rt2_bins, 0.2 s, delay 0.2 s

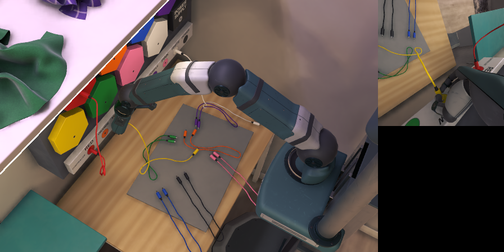R 711 98 304, 47 -51 -72, -1 81 -59, 2, tips 19 34 107, 18 57 108, 6 45 62. Base. Camera 95 681 1493, 27 -48 -83, -86 -51 1

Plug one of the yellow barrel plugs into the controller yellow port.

0 128 128 128 128 128 128 255 128 128 128 128 128 128 128 128 128 128 128 128
